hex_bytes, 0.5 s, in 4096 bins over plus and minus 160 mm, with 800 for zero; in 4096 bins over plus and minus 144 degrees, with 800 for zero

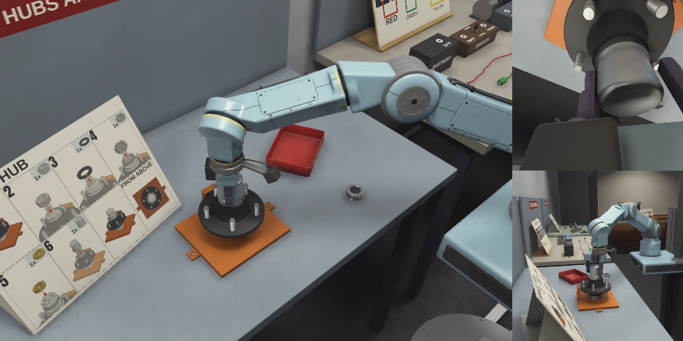R -56 752 712, 0 100 -1, 5 1 100, 62. Base. Camera 1755, 0 69 72, 100 0 0

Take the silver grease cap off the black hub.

80B8047F47FE7FE7FE65B800800800
